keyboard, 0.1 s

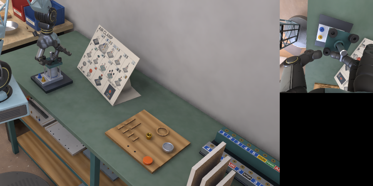R -389 1025 1533, 0 100 -1, 58 1 81, 22, tips 0 -24 158, 30 122 159, 0 22 161, -30 123 158. Camera 1187, 6 61 79, 100 -10 0

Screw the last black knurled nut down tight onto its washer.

> x5 thumb 0 4 0 middle 0 -4 0
